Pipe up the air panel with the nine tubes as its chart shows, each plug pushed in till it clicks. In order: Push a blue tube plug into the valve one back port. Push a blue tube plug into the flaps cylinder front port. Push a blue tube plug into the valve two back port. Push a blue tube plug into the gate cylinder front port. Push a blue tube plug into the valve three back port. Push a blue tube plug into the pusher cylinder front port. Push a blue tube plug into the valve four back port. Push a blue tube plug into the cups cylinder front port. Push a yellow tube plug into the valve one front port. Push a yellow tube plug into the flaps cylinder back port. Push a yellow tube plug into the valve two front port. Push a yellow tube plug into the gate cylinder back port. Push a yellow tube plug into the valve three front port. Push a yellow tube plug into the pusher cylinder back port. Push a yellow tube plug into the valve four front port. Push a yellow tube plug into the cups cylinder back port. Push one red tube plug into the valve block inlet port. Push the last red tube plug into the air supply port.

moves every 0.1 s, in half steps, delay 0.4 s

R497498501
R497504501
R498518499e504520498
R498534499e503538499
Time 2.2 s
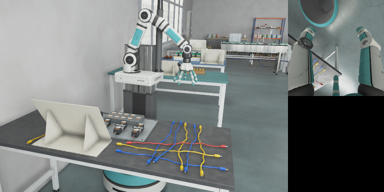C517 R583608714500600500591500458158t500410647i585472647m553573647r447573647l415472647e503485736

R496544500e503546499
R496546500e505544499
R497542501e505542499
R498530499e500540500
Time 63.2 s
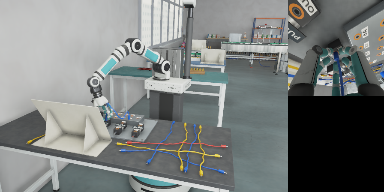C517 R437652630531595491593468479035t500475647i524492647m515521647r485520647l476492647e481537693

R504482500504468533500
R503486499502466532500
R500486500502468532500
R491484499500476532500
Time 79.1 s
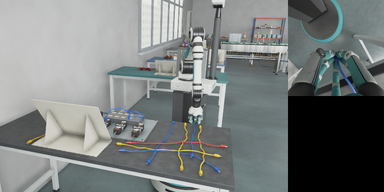C517 R596675663505598520473520406017t500485646i512496647m510514647r490513647l488496647e592517682

hold
hold
hold
hold
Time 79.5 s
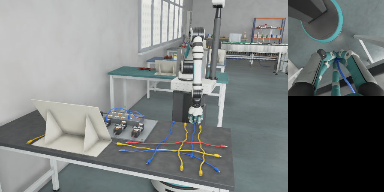C517 R596675663505598520473520406011t500488644i511497646m510511645r491511646l489497646e592517682

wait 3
Rm479476476
hold
hold
R499466502
R499432502
R499404502
R498386496498500499500
R494380483496500500500
R489384471495500501500
R487386455491500504500t500518487m478476476r522475474
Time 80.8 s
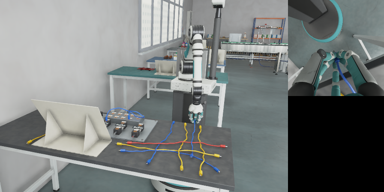C517 R596668662505598519473520406011t500488644i511497646m510511645r491511646l489497646e591512688

R484388444491500504500
R482388439489500503500
R481386438488500505500
R480388435488500505500
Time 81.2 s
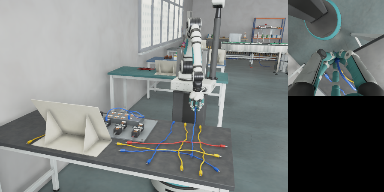C517 R594640657505599515473516405011t500488644i511497646m510511645r491511646l489497646e591498715

R481390433491500504500
R479394430492498502500
R478396427
R477398424497500501500
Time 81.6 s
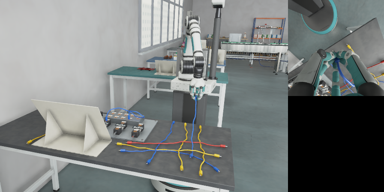C517 R590615643502600506473506404011t500488644i511497646m509511645r491511646l489497646e590496725

R476402419496500502500
R475404416495500501500m478477476r523476474l532509472
R477404417493500500500
R476404419486500501500
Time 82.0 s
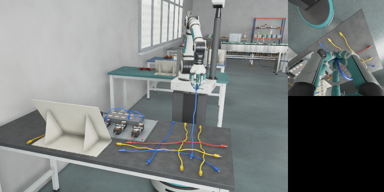C517 R586592627501600501473502404011t500488644i511497646m509511645r491511646l489497646e590497722

R476404426476500502500
R484402456473494503500
R498408496476486502500
R518440561487478502500
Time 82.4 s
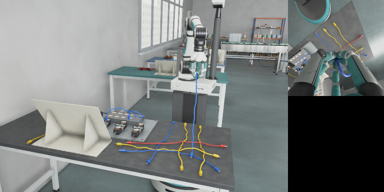C517 R581571608500600497473497404011t500488644i511497646m510511645r491511646l489497646e588500711

R531478618499472502500
R539498643504472500500
R539502643504472500500
R537504619502470501500
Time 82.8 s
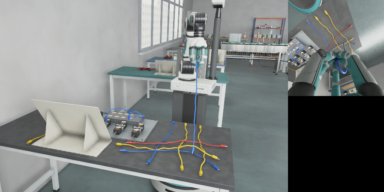C517 R578553600499598482478482404011t500488644i511497646m510511645r491511646l489497646e588499713

R536504586502470501500
R536504542499470502500
R535504507497472501500
R539504485493474500500
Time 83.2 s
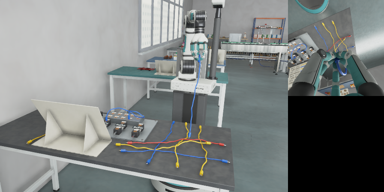C517 R587550631502598482502482402011t500488644i511497646m509511645r491511646l489497646e591495746

R541504478488474500500t500517488m477477476r524476474
R537502484489480498500
R528500491492486498500
R515498497
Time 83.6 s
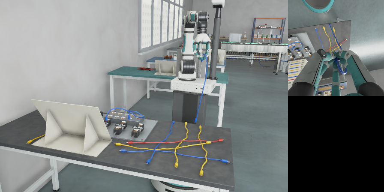C517 R596551638505598480524480405011t500488644i511497646m509511645r491511646l489497646e590495752

hold
hold
hold
hold
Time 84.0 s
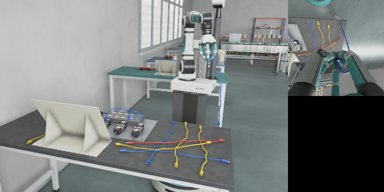C517 R604552634508596475536473411011t500488644i511497646m509511645r491511646l489497646e590495751

hold
hold
hold
hold
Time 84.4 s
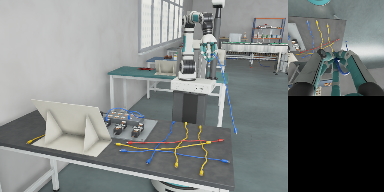C517 R604552634509596475536473411011t500488644i511497646m509511645r491511646l489497646e590495752

hold
hold
Rm476478476
hold
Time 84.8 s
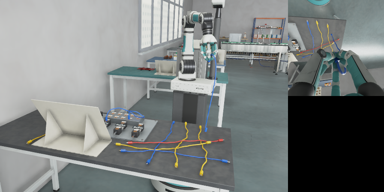C517 R604552634509596475536473411011t500488644i511497646m509511645r491511646l489497646e590495752

hold
hold
hold
hold
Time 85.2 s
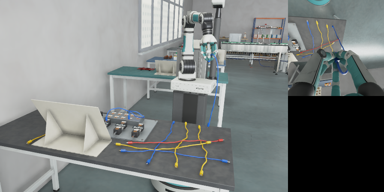C517 R604552634509596475536473411011t500488644i511497646m509511645r491511646l489497646e590495752

hold
hold
hold
Rt500517489r525476473l533509472
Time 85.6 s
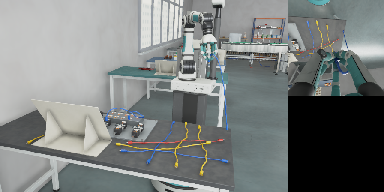C517 R604552634509596475536473411011t500488644i511497646m509511645r491511646l489497646e590495752

hold
hold
hold
hold
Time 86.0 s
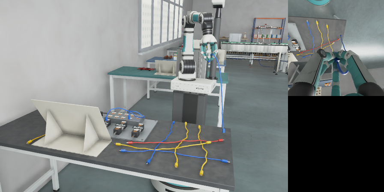C517 R604552634509596475536473411011t500488644i511497646m509511645r491511646l489497646e590495752

hold
hold
hold
hold
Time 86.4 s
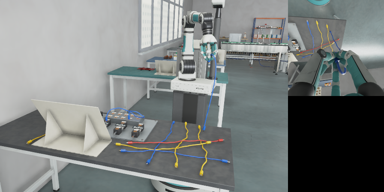C517 R604552634509596475536473411011t500488645i511497646m509511645r491511645l489497646e590495752

hold
hold
hold
hold
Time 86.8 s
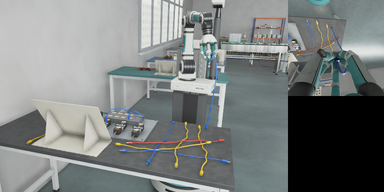C517 R604552634509596475536473411011t500488645i511497646m509511645r491511645l489497646e590495752

hold
hold
hold
hold
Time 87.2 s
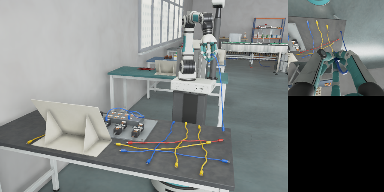C517 R604552634509596475536473411011t500488645i511497646m509511645r491511645l489497646e590495752

hold
hold
hold
hold
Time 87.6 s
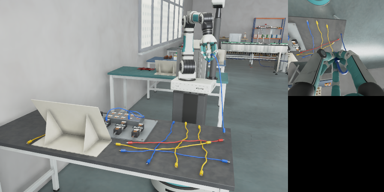C517 R604552634509596475536473411011t500488645i511497646m509511645r491511645l489497646e590495752

hold
hold
hold
hold
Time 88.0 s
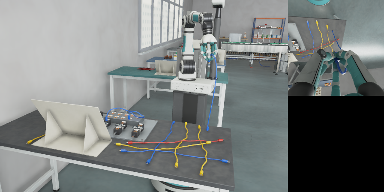C517 R604552634509596475536473411011t500488645i511497646m509511645r491511645l489497646e590495752

hold
hold
hold
Rt500516490i468509473m475478476r526476472
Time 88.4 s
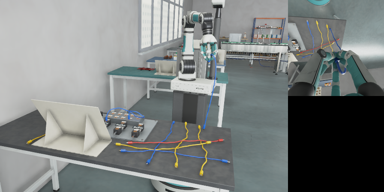C517 R604552634509596475536473411011t500488645i511497646m509511645r491511645l489497646e590495752

hold
hold
hold
hold
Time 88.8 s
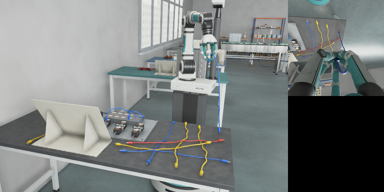C517 R604552634509596475536473411011t500488645i511497646m509511645r491511645l489497646e590495752

hold
hold
hold
hold
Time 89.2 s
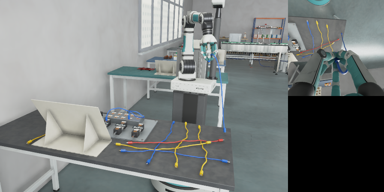C517 R604552634509596475536473411011t500488645i511496646m509511645r491511645l489497646e590495752

hold
B498498500
B494491500
B488481500
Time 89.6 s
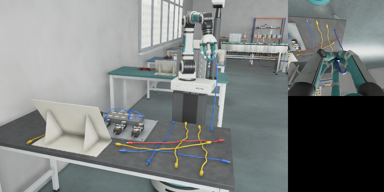C517 R604552634509596475536473411011t500488645i511496646m509511645r491511645l489497646e590495752

B482471500
B476464499
R497498505 B472458499
B470455500
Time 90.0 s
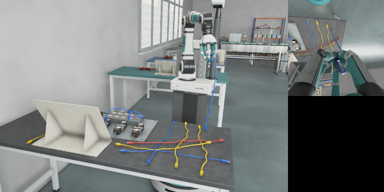C517 R604552635508596475536474411011t500488645i511496646m509511645r491511645l489497646e589495753

B469453500
B469454499
B471457499
B475461500
